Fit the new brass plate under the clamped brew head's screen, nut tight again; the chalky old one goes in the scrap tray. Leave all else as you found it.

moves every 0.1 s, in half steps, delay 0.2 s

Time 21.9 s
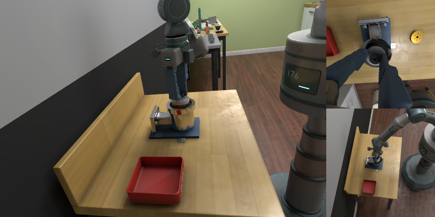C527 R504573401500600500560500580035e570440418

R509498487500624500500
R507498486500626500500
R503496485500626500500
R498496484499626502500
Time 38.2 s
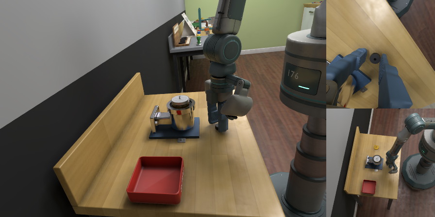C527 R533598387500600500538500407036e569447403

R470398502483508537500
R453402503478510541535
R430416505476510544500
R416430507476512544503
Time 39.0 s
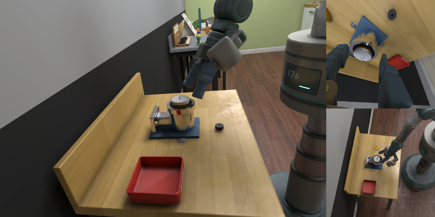C527 R508568389449583478527491404075e582429416

R472494503495502508500
R493496500
hold
hold
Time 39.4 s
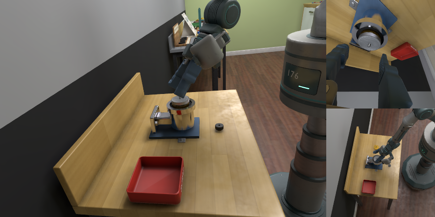C527 R500567389443578475526488404075e578431418

R501506503499500502500
R501514506499500502497
R501520506
R501520506500500500495
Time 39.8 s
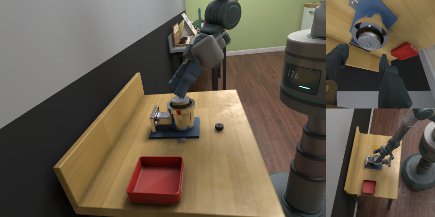C527 R500568390442577474526488404075e577432418

R502518504
R502514501
R501508503
R501504506
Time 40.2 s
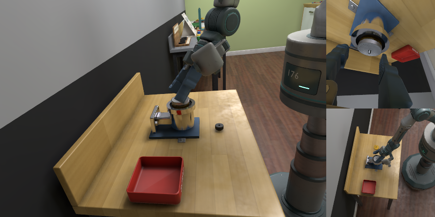C527 R500573390442577474526488404075e574435417

R501500506500500500496
hold
hold
R503498499500500500486
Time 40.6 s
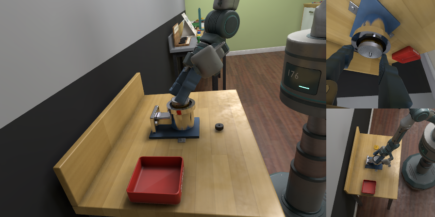C527 R500573391442577474526488404066e574436418

hold
hold
hold
R502498501500500500494
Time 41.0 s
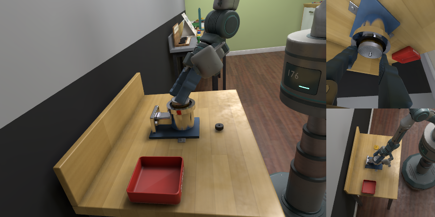C527 R500574391442577474526488404057e574436418

hold
hold
R502476501
R502454497
R509448479499496502500
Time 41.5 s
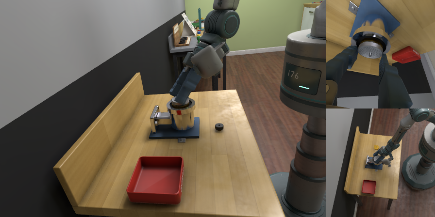C527 R500573391442578474526488404056e574435418

R518464457500492500500
R528490425500486500500
R534514400500480500500
R539536389500478500500
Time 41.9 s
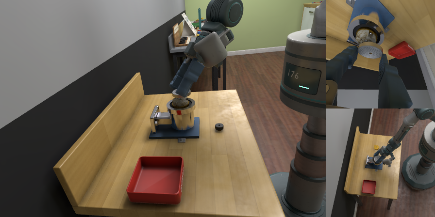C527 R503565383443577471531488406056e580430415

R539548389500478500500
R536562397499478502500
R534574408499480502500
R528582425498484499500
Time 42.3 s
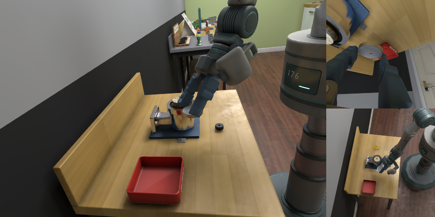C527 R510575360448578464545489411056e578438402

R523584443498488499500
R515574467
R509556487
R504526498
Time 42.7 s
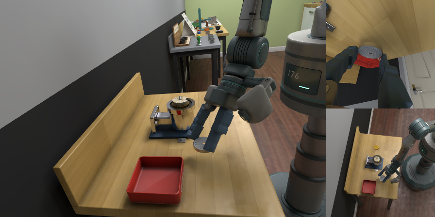C527 R514592347452578459552488416056e572452391

hold
R502498504500498500500
hold
R501498503500500500500
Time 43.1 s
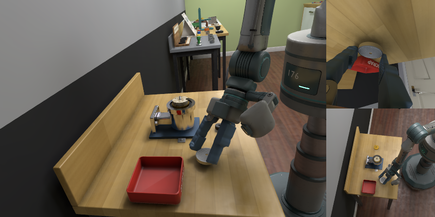C527 R515596347452577459553488416056e571456389

hold
hold
hold
hold
R501496503
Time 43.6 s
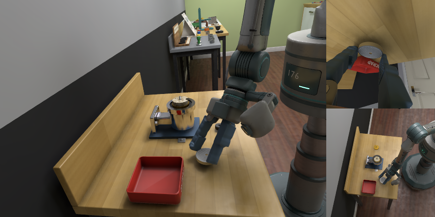C527 R514596347452577459553488416056e571456389

R499496504
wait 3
R503504502
R503512502
R503514502
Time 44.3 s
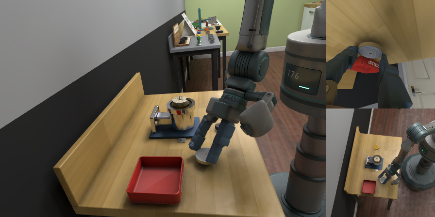C527 R514596347452577459553488416056e570456390

R502512501
R502508501
R503506502
hold
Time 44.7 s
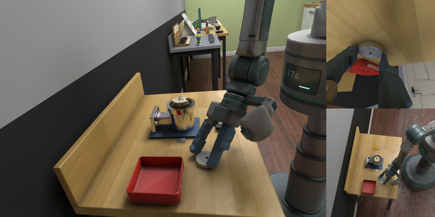C527 R514600347452577459553488416056e569459389

hold
R501500503498500499511
hold
hold
hold
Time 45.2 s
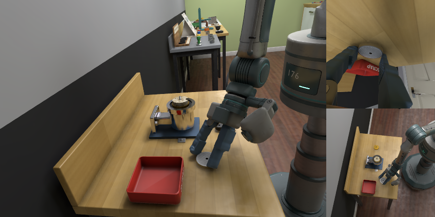C527 R515600347452577459553488416059e569459389

hold
R502498501
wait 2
R503488499
R504472498
R501440506500502500500
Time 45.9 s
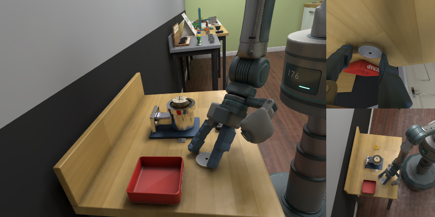C527 R515600347452577459553488416067e569459389

R498414518500504500500
R489396538500506500500
R482396560500510500500
R474406581500514500500
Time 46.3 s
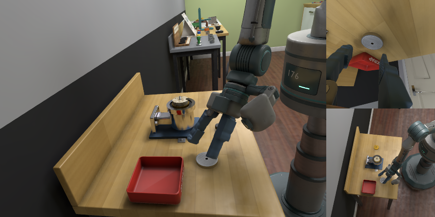C527 R514587349451577460551488415068e575446394

R469420595502518501500
R465436604502520501500
R465450608502522501500
R464468610500522500500
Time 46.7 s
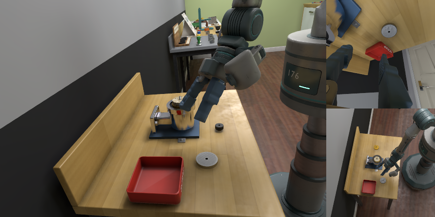C527 R509569365447577465542489410068e581433408

R465486604500522500500
R475506579502516501500
R483518548502510501500
R493516522
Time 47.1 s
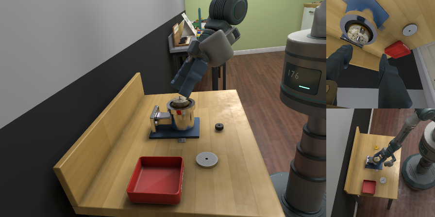C527 R502564387442577473529488405068e580430418

hold
hold
hold
R503498499
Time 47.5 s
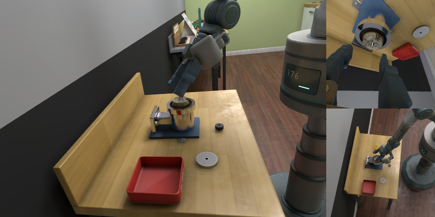C527 R500567391442577475526489404068e578431418

hold
R503500499
R502500497
hold
hold
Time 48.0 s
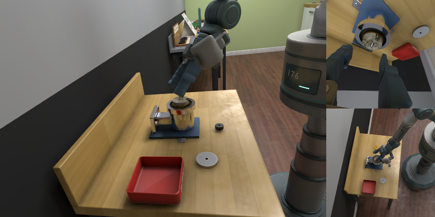C527 R500567391442577475526489404068e578432418

hold
R502504504
R502514504500502500496
R502522504
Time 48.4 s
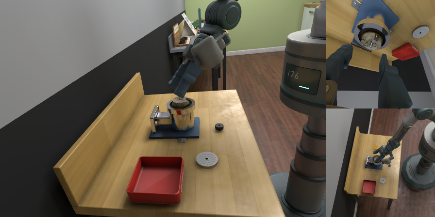C527 R500568391441577475526489404068e578432418

R502524501501500498495
R501520503
R502514504500500500496
R502510504
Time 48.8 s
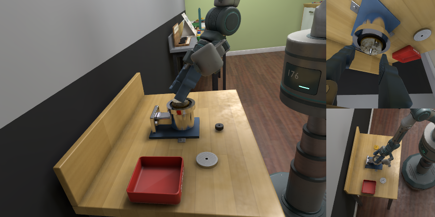C527 R500573391442578476525489404063e575435417

R501504506
hold
hold
hold
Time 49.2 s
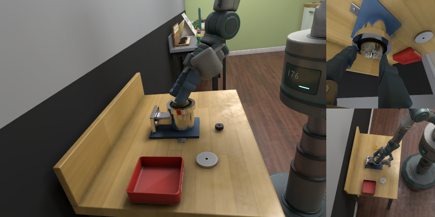C527 R500574392442578476525489404059e573436417

R503498499500500500485
hold
hold
R502498501
hold
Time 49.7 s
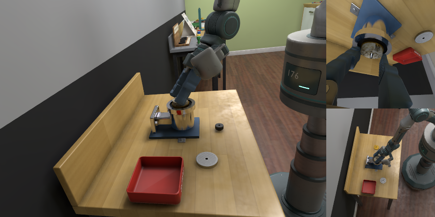C527 R500574392442578476525489404050e573436417

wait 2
R502470501
R501446498
R495442482499502504500
R489460462500504507500
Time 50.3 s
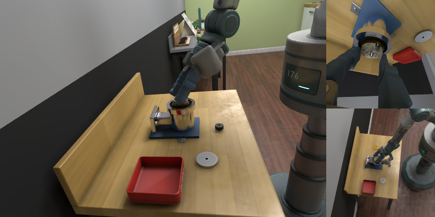C527 R500570392442578476525489404050e577433418

R477484430501508510500
R466500406501510510500
R462516394502516508500
R460524393503520507500
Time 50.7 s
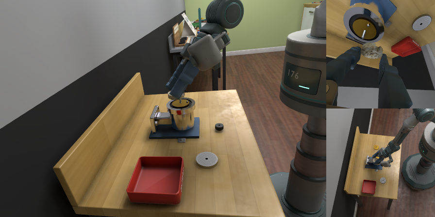C527 R495566379437575479521490403050e578434410

R461530396502524504500
R461534398501524503500
R460538400500522500500
R463544404501518496500
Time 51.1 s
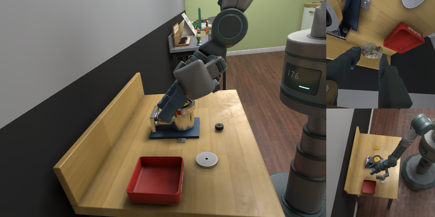C527 R486572357433573490506492401050e576446393

R466548409498514492500
R473550420495508492500
R481546445494504494500
R488536471496502495500
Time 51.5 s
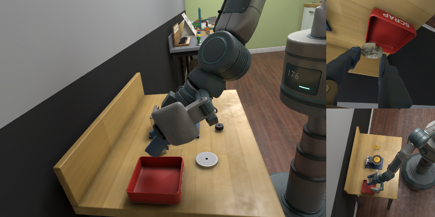C527 R479582337435576496495491401050e573463380

R494518491
hold
hold
hold
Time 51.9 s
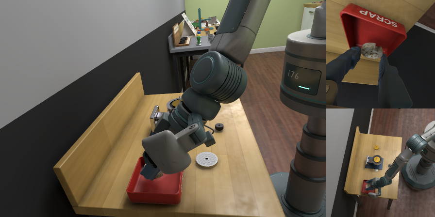C527 R477588332437578495494489401050e571470378

hold
hold
hold
R503496507
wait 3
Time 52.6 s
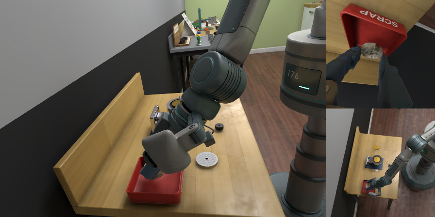C527 R477588333437577495494489401050e571470378

R503504502
R504514501
R506526499
R504532501
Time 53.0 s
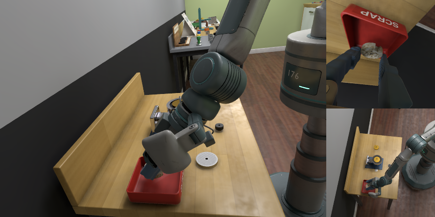C527 R477589333437578495494489401050e571471378

R503532502
R503528502
R503520502
R505514503
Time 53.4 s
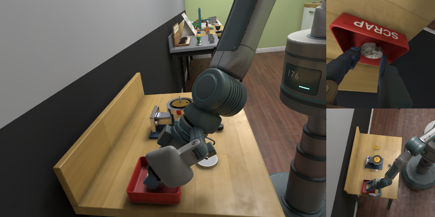C527 R477596332437578495494489401050e569476376

hold
hold
R502502504500500500510
R502502504500500500506
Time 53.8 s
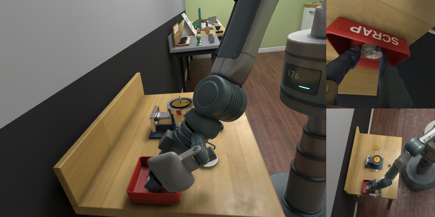C527 R478598332437577495494489401050e569478376

hold
hold
hold
hold
